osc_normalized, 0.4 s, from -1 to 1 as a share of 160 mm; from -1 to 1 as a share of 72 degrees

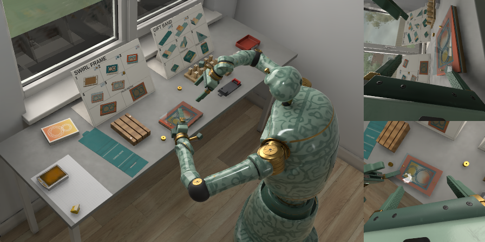R 595 -97 163, 48 24 -85, 44 -90 0, 110. L 622 60 84, 53 -85 -8, 3 11 -99, 110. Base. Camera 135 1413 1542, 23 -66 -71, -91 -41 9

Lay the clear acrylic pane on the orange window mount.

[0.000, 0.000, 0.000, 0.000, 0.000, 0.000, -1.00, 0.014, 0.070, 0.024, -0.012, 0.001, 0.000, -1.00, 0.000, 0.000, 0.000]
